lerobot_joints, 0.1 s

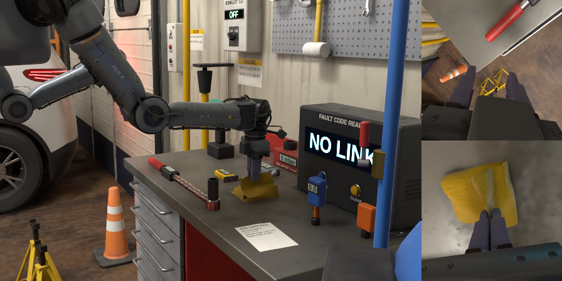R joints 27 11 25 61 -29 -91 -151, 549 -449 68, 1 3 -100, -46 -89 -3, 7. L joints 21 -1 -24 99 -24 -101 -33, 545 67 216, 37 6 -93, -92 -16 -37, 50. Torso joints 618. Base. Camera -639 -1143 493, 79 57 -22, 59 -81 0
{"right_j1.pos": 27.4, "right_j2.pos": 11.4, "right_j3.pos": 25.4, "right_j4.pos": 61.3, "right_j5.pos": -29.2, "right_j6.pos": -91.1, "right_j7.pos": -150.8, "right_grip.pos": 7, "left_j1.pos": 20.7, "left_j2.pos": -1.3, "left_j3.pos": -23.6, "left_j4.pos": 98.7, "left_j5.pos": -24.5, "left_j6.pos": -100.7, "left_j7.pos": -33.0, "left_grip.pos": 54, "t1.pos": 618.3, "forward.pos": 0.0, "left.pos": 0.0, "turn_left.pos": 0.0}

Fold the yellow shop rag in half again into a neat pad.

{"right_j1.pos": 27.8, "right_j2.pos": 11.6, "right_j3.pos": 23.7, "right_j4.pos": 60.3, "right_j5.pos": -28.4, "right_j6.pos": -90.3, "right_j7.pos": -149.9, "right_grip.pos": 0, "left_j1.pos": 20.8, "left_j2.pos": -1.3, "left_j3.pos": -23.6, "left_j4.pos": 98.7, "left_j5.pos": -24.5, "left_j6.pos": -100.8, "left_j7.pos": -33.0, "left_grip.pos": 54, "t1.pos": 618.3, "forward.pos": 0.0, "left.pos": 0.0, "turn_left.pos": 0.0}
